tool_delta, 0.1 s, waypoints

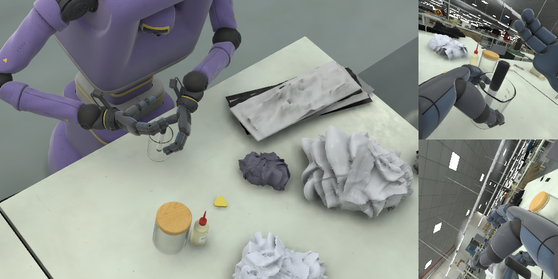R 44 1278 1080, 87 -34 36, 36 -8 -93, 79, tips 17 -6 105, 26 88 107, 7 88 107. L 70 1417 1092, -73 52 -43, -51 0 86, 65, tips 17 -1 106, 26 -81 107, 7 -81 107. Camera 1527, 12 78 61, 99 -15 0

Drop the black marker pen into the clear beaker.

R532504458500499500504t500495499i500504500m500504500 L468500520501500500486t501483501i500512500m500507500
